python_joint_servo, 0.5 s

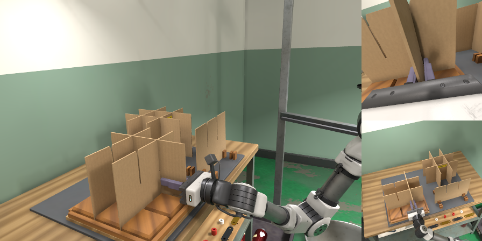R joints -7 21 -56 117 127 70 51, 696 379 87, 99 17 -1, 17 -99 0, 12. Torso joints 550. Base. Camera 204 884 458, 63 -73 -26, -77 -64 -4
arm.servo_j([-0.123, 0.365, -0.980, 2.034, 2.225, 1.227, 0.883])
arm.gripper.move(0.012)
torso.move(0.550)
base.move(0.000, 0.000, 0.000)

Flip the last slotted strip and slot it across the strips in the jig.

arm.servo_j([-0.126, 0.370, -0.977, 2.036, 2.235, 1.237, 0.874])
arm.gripper.move(0.030)
